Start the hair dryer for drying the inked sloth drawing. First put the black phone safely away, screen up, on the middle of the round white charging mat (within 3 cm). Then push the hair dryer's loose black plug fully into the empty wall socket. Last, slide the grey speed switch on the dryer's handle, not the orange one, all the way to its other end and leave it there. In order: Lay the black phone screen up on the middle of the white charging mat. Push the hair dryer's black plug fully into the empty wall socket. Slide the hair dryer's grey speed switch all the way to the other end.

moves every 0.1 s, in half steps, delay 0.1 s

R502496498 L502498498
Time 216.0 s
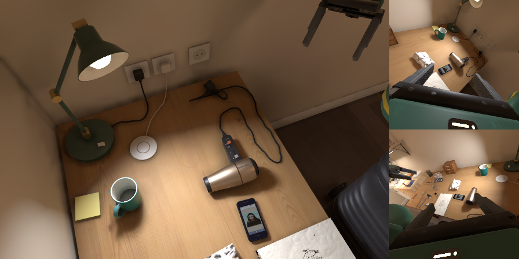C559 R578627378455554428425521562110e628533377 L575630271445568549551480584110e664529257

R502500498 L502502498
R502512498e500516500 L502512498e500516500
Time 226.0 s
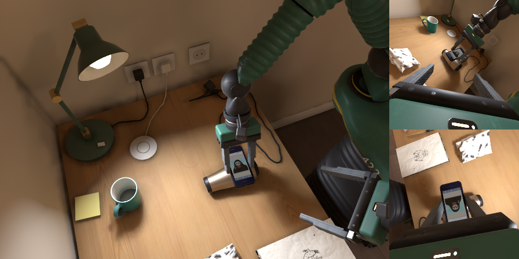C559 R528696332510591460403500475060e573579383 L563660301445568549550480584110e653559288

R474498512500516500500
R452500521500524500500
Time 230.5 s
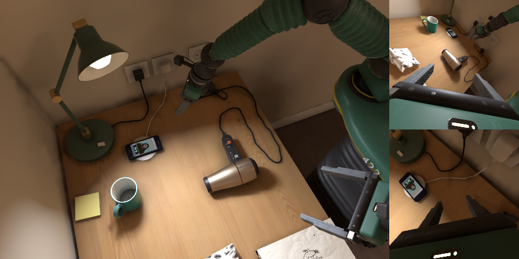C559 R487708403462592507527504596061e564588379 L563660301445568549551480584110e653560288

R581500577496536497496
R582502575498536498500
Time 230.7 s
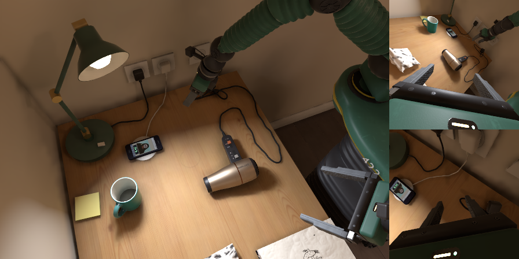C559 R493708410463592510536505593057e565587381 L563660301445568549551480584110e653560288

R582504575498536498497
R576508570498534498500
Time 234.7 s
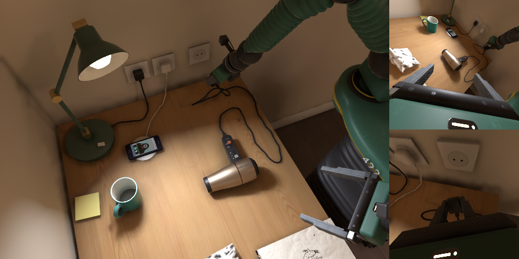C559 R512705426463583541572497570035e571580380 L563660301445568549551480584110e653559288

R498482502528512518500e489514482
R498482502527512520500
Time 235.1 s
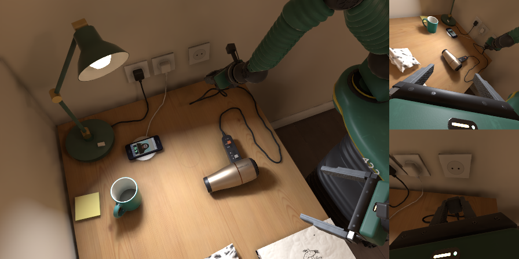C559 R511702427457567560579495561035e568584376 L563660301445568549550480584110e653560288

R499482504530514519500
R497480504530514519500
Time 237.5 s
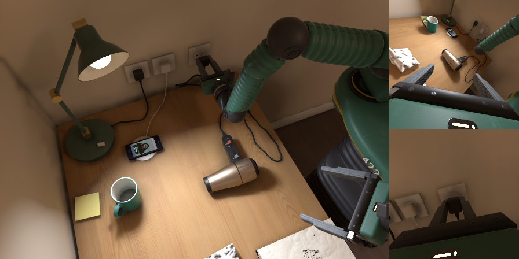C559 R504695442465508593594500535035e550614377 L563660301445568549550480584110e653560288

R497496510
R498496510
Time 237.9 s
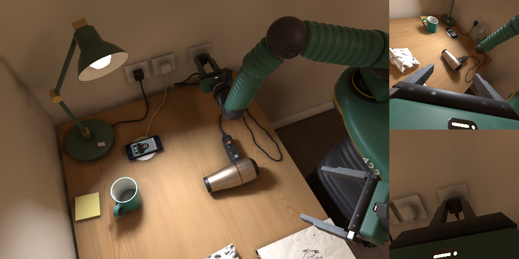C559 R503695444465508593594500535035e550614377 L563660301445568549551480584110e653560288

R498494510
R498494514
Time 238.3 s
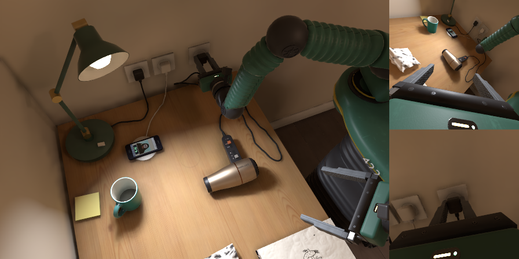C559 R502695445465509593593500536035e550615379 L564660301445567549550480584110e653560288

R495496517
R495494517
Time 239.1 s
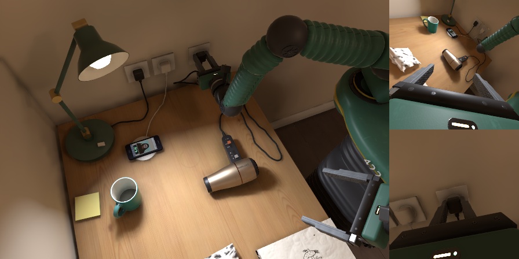C559 R501695447465509593593500536035e550615380 L564660300445567550551479584110e653560288

R499500506502500500500
hold
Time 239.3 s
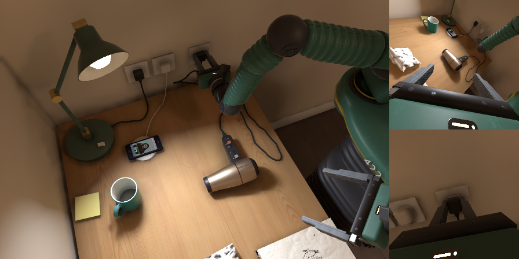C559 R501695448464509593593500536035e550615380 L564660300445567550550479584110e653560288

hold
hold
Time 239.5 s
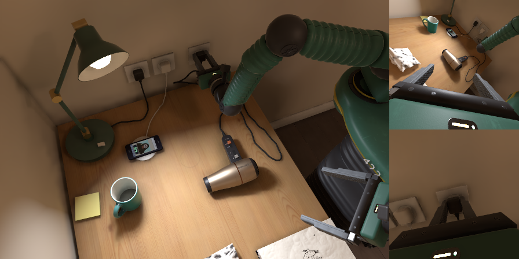C559 R501695448465509593593500536035e550615380 L563660301445567550551480584110e653559288

hold
hold
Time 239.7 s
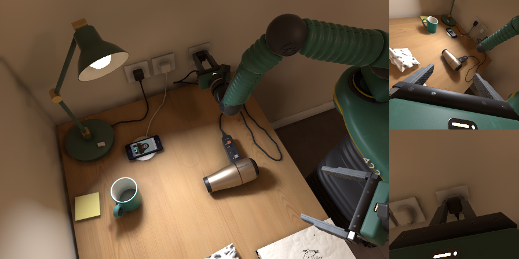C559 R501695448465509593593500536035e550615380 L564660301445567550551480584110e653560288

R504496501504500503500
R505496495
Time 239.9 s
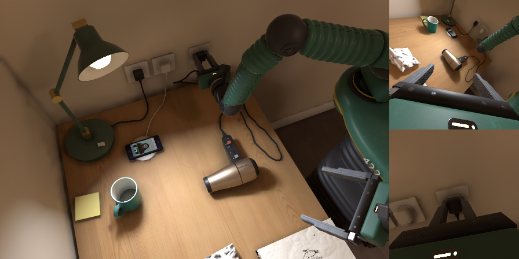C559 R501695448464509593593500536035e550615380 L564660301445567550551479584110e653560288

R505496493
hold
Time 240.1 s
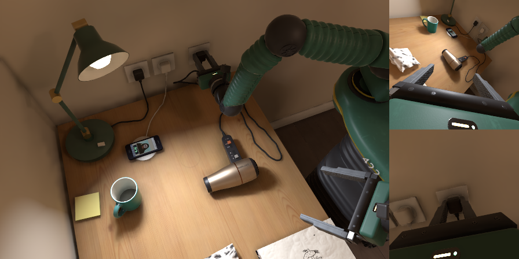C559 R501695447464508593593500536035e550615379 L563660301445568549551480584110e653560288

hold
hold
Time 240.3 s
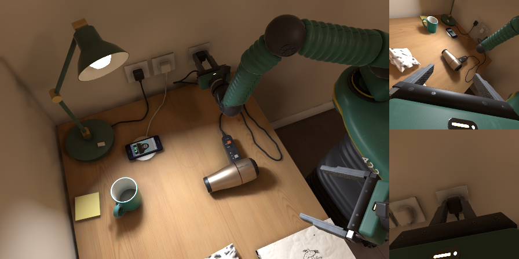C559 R501695447464508593593500536035e550615379 L563660301445568549551480584110e653560288

R503494496500500500500
hold
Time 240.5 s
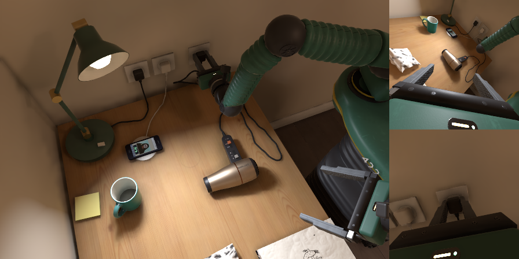C559 R501695447464508593593500536035e550615379 L563660301445568549551480584110e653560288

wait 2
R502496498
hold
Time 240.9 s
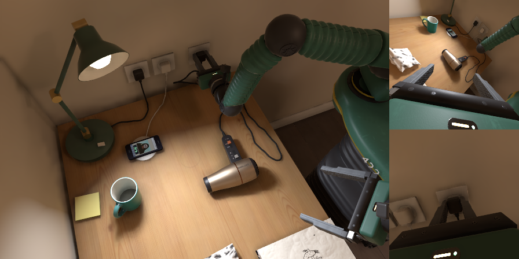C559 R501695447464508593593500536035e550615379 L563660301445568549550480584110e653560288

hold
hold
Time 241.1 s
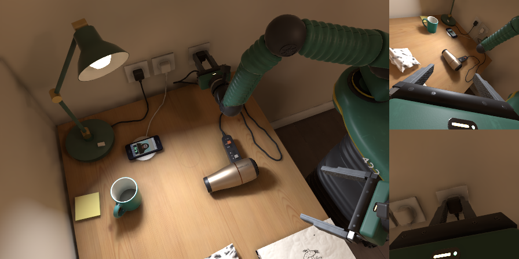C559 R501695447464508593593500536035e550615379 L563660301445568549550480584110e653560288

R502496498500500500519
hold
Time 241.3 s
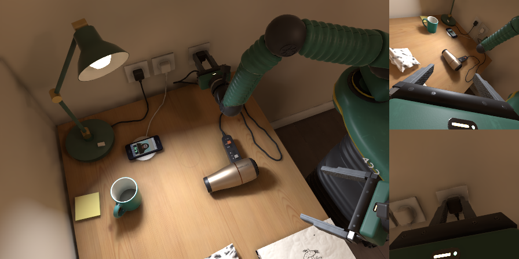C559 R501695447464508593593500536036e550615379 L563660301445568549550480584110e653560288

hold
hold
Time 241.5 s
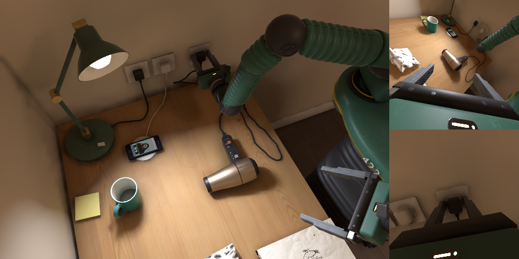C559 R501695447464508593593500536054e550615379 L563660301445568549550480584110e653560288

hold
R508494487
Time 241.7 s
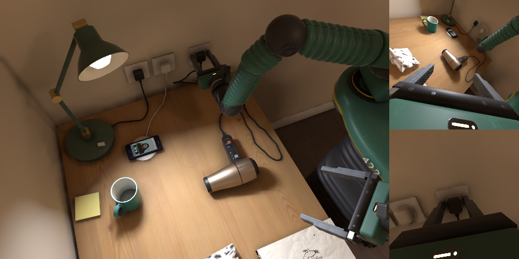C559 R501695447464508593593500536054e550615379 L563660301445568549550480584110e653560288

R515494466502500500500
R523492443500500500500
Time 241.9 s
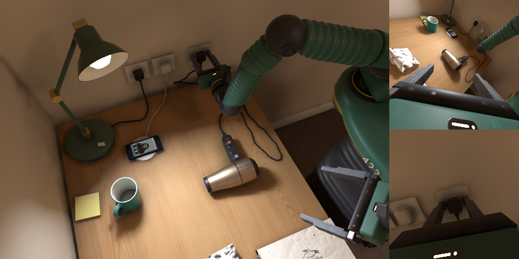C559 R502695446464508593593500536054e550614378 L563660301445568549550480584110e653560288

R528492425494498497500
R528490421487494494500
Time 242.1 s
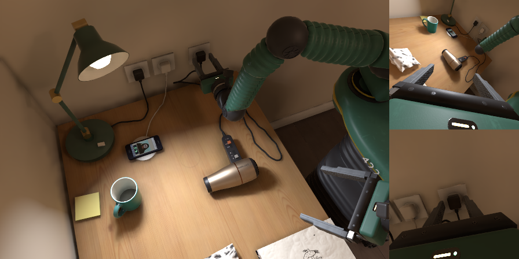C559 R505694439464509593593500536054e551612374 L563660301445568549550480584110e653560288

R525490427477488490497
R520492432472486488500
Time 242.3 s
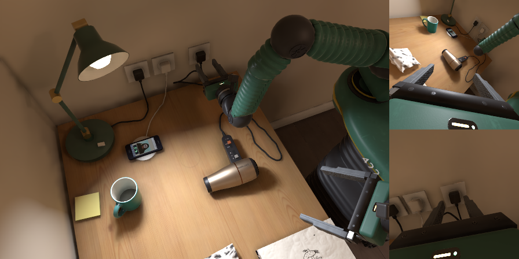C559 R507694431461515591592499539054e554605373 L563660301445568549551480584110e653560288

R520492432468486485500
R520494432468486485500
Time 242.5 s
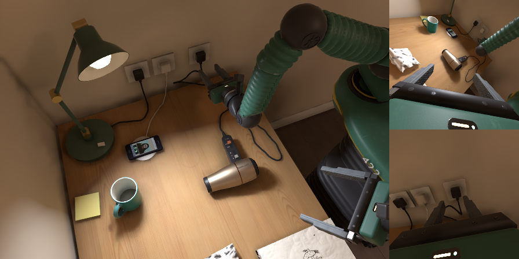C559 R509693423457527586590500545051e558597373 L563660301445568549551480584110e653560288

R520494432468486485497
R521496430470486485500
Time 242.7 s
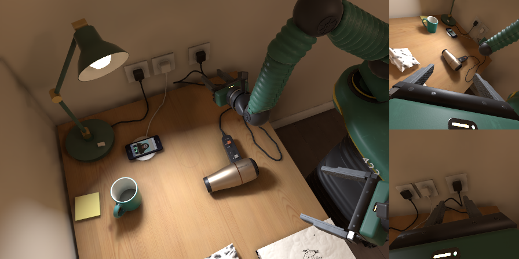C559 R511693418455536582588500548051e561593373 L563660301445568549551480584110e653560288

R521496428470486485500
R521498428468486485500
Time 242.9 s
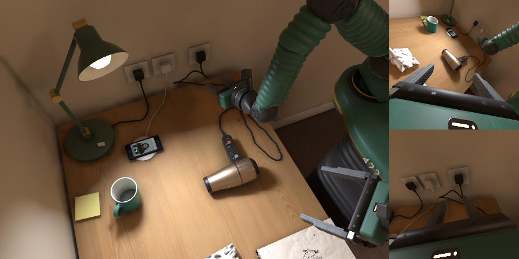C559 R513692409453549573584501554048e568583375 L563660301445568549551480584110e653560288

R521500428468486485497
R523500429468484485500
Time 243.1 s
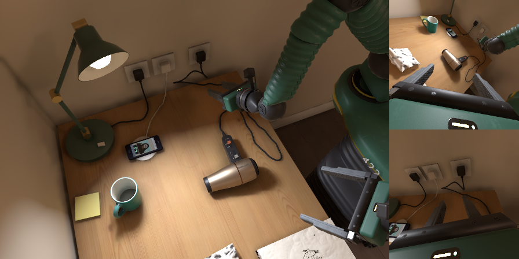C559 R516693401452560564581503558045e573578376 L563660301445568549551480584110e653560288

R523500427468484485500
R523502427468484483500
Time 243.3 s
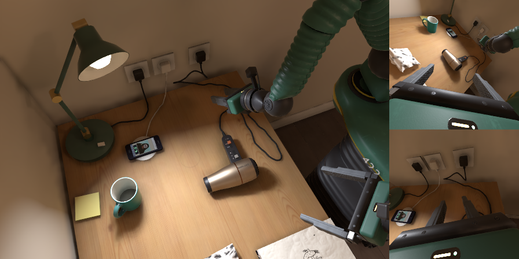C559 R517693395452567557579505561045e576576377 L563660301445568549551480584110e653560288

R523504427468484483497
R523504427468486485500
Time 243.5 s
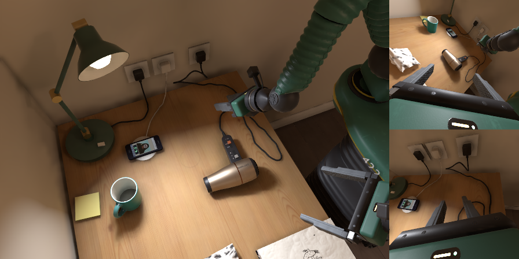C559 R520693386454577544575508566042e583571379 L563660301445568549551480584110e653560288

R524504425468486485500
R524504425468484485500
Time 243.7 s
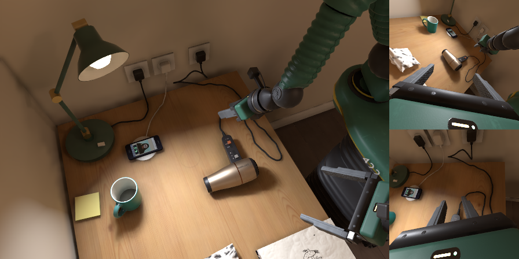C559 R523694378456584532572511568042e586569380 L563660301445568549551480584110e653560288

R524506425468484485497
R525508427466484485500
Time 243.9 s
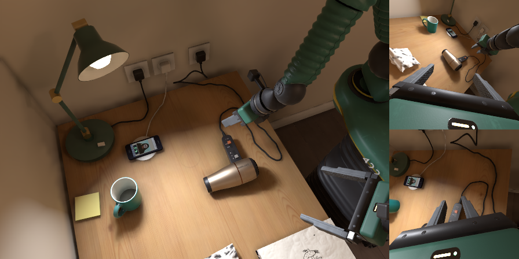C559 R525695372458588523570514570042e587568380 L563660301445568549551480584110e653560288

R525510429466484485500
R520518434470486487500
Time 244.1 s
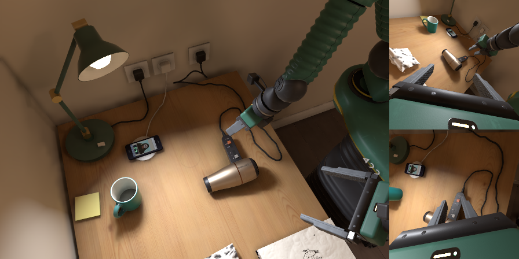C559 R527696364462592511566519572039e589568382 L563660301445568549551480584110e653560288

R515528444476488488500
R510536459483492491500
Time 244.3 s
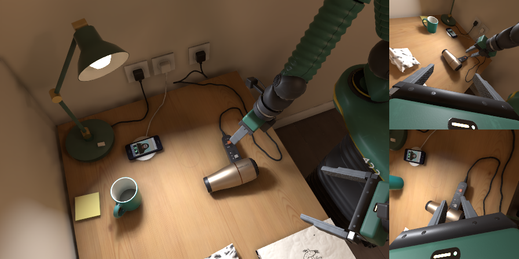C559 R530698356468595497563524574039e586569385 L564660301445568549551480584110e653560288

R505538479490496497500
R503528490
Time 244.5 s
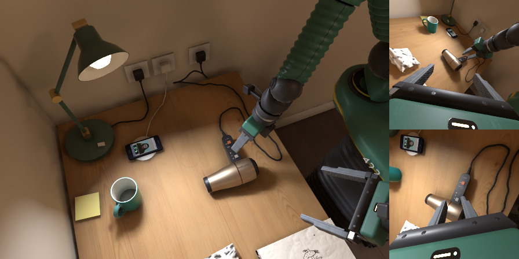C559 R531703352471595491562526574039e582572383 L563660301445568549550480584110e653560288

hold
hold
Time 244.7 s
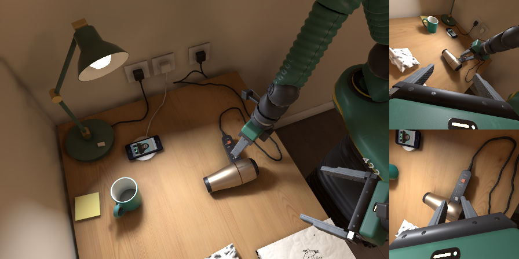C559 R531705352471595490562526574039e581572382 L563660301445568549550480584110e653560288

hold
R502498500500500500461
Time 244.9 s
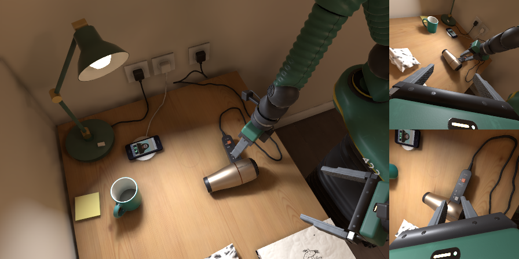C559 R531705351471595490562527574039e581572382 L563660301445568549551480584110e653560288

R502498500
hold
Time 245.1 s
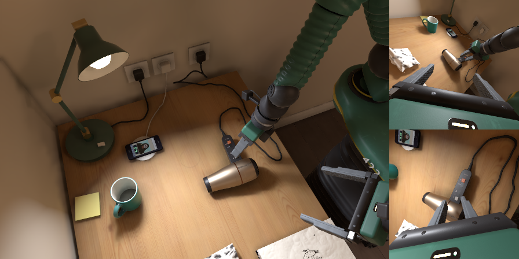C559 R531706351471595490562527574025e581572382 L563660301445568549551480584110e653560288

hold
hold
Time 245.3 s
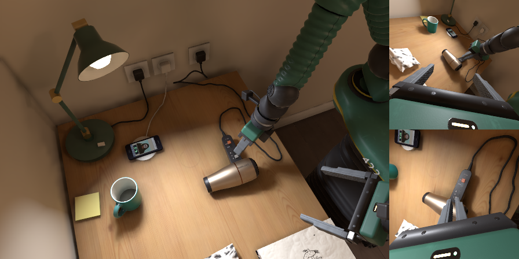C559 R531706351471595490562527574003e581572382 L563660301445568549550480584110e653560288

R498506502
R491522503e477516490
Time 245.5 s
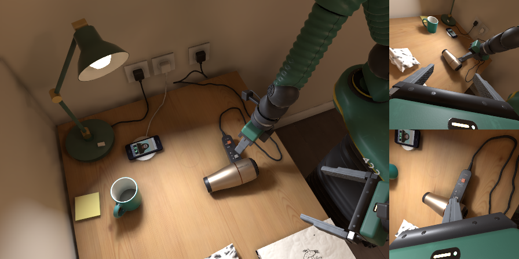C559 R531706352471595490562527574000e580573381 L563660301445568549551480584110e653560288

R487532504
R488532502
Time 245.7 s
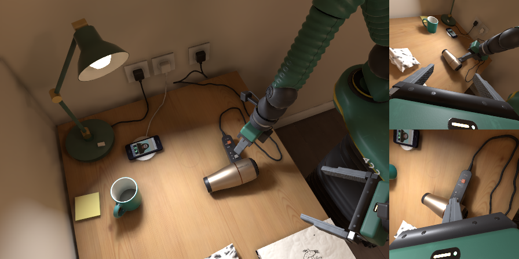C559 R530709352471595490562526574000e577575380 L564660301445568549550480584110e653560288

R492520501
hold
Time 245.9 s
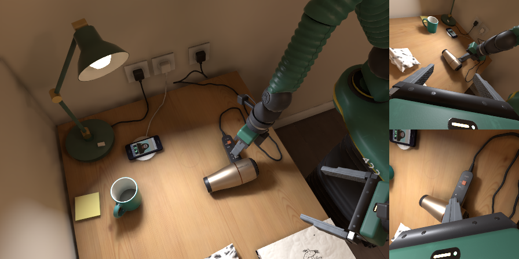C559 R528712352471595490562526574000e575576380 L563660301445568549550480584110e653560288

hold
hold
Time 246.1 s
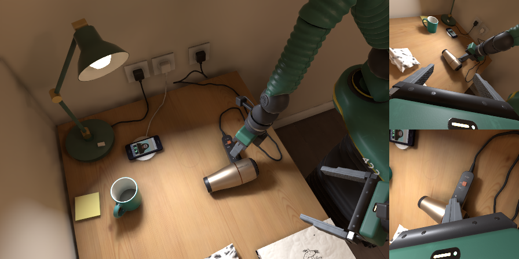C559 R528713352471595490562526574000e574577380 L563660301445568549550480584110e653560288

hold
R502500500
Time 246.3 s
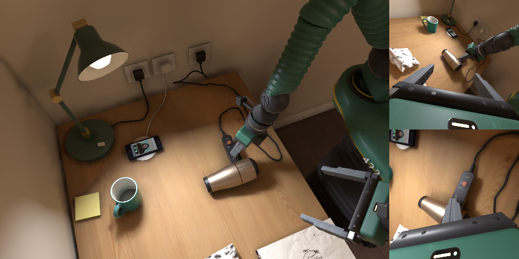C559 R528713352471595490562527574000e574577380 L563660301445568549551480584110e653560288

R502504500
R502506500
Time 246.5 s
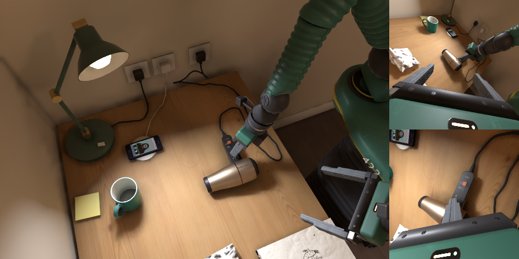C559 R528713352471595490562527574000e574578381 L563660301445568549551480584110e653560288

R502506500
R499508504
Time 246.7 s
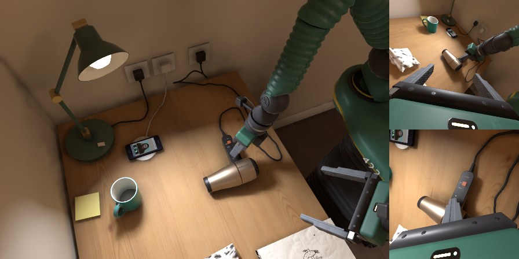C559 R528714352471595490562527574000e573578381 L564660301445568549551480584110e653559288

R497508508
R494508511
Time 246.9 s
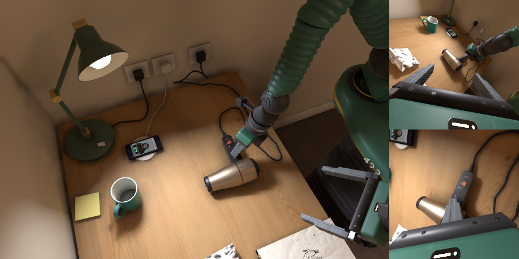C559 R528714353471595490562527574000e573579382 L564660301445567549551480584110e653559288

R492508513
R494506515
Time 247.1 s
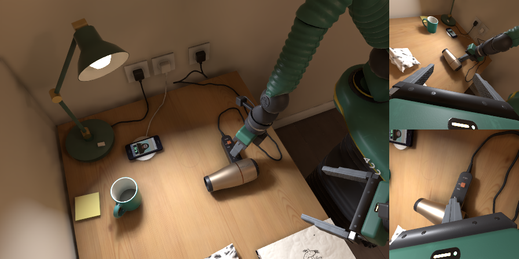C559 R528715354471595490562527574000e572579383 L564660301445567549551480584110e653560288

R496508516
R495508517
